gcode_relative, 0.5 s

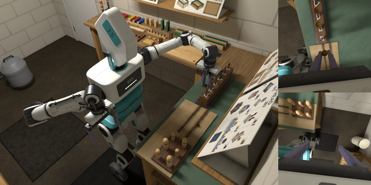R 290 -325 346, 0 0 -100, 1 -100 0, 128. L 460 344 220, 0 -1 -100, 100 0 0, 25. Base. Camera 855 -605 1182, -52 48 -71, 75 65 -10

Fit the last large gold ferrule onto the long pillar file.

T2 G91 G1 X-8.7 Y49.7 Z14.9 A0.0 B0.0 C0.0 S0.1
